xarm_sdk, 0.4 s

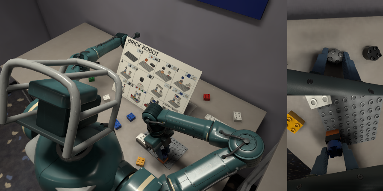R 280 -133 64, -2 -30 -95, 100 -8 0, 30. L 719 373 19, 49 -16 -85, -31 -95 1, 31. Base. Camera -72 -341 856, 50 44 -74, 64 -76 -2
right.set_servo_cartesian([279.7, -132.9, 63.7, -180.0, 17.7, 85.5])
right.set_gripper_position(234)
left.set_servo_cartesian([718.8, 372.8, 19.3, 179.5, -31.3, -17.5])
left.set_gripper_position(237)
base.move(0.0, 0.0, 0.0)

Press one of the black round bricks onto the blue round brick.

right.set_servo_cartesian([279.7, -133.1, 63.7, -179.6, 17.4, 85.6])
right.set_gripper_position(319)
left.set_servo_cartesian([719.6, 373.0, 18.8, 179.4, -31.2, -17.6])
left.set_gripper_position(161)
base.move(-0.2, 0.0, 0.0)
